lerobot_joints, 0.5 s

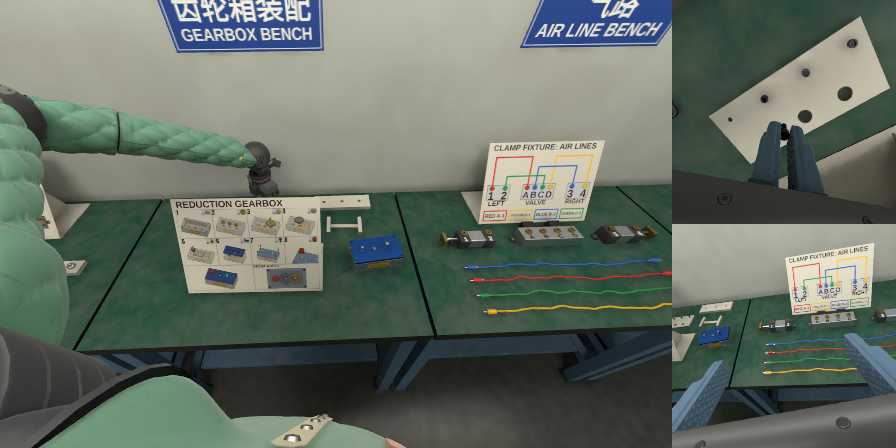R joints -14 47 68 135 -81 92 -10, 421 -582 1372, 77 40 -50, 46 -89 1, 110. L joints 94 58 -124 95 -91 59 10, 757 460 915, 0 0 -100, -45 -89 0, 9. Torso joints 832. Base. Head 16 47. Camera 135 22 1591, 65 19 -73, 28 -96 0
{"right_j1.pos": -13.6, "right_j2.pos": 46.9, "right_j3.pos": 68.2, "right_j4.pos": 134.9, "right_j5.pos": -81.2, "right_j6.pos": 91.9, "right_j7.pos": -10.0, "right_grip.pos": 100, "left_j1.pos": 94.1, "left_j2.pos": 58.0, "left_j3.pos": -124.2, "left_j4.pos": 95.0, "left_j5.pos": -90.9, "left_j6.pos": 58.9, "left_j7.pos": 10.1, "left_grip.pos": 8, "t1.pos": 832.2, "forward.pos": 0.0, "left.pos": 0.0, "turn_left.pos": 0.0, "pan.pos": 16.0, "tilt.pos": 47.0}

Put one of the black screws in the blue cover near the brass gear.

{"right_j1.pos": -13.5, "right_j2.pos": 47.2, "right_j3.pos": 68.4, "right_j4.pos": 134.9, "right_j5.pos": -81.0, "right_j6.pos": 92.0, "right_j7.pos": -9.7, "right_grip.pos": 100, "left_j1.pos": 94.8, "left_j2.pos": 50.3, "left_j3.pos": -122.7, "left_j4.pos": 99.8, "left_j5.pos": -92.3, "left_j6.pos": 60.5, "left_j7.pos": 32.9, "left_grip.pos": 0, "t1.pos": 830.1, "forward.pos": 0.0, "left.pos": 0.0, "turn_left.pos": 0.0, "pan.pos": 15.9, "tilt.pos": 47.0}
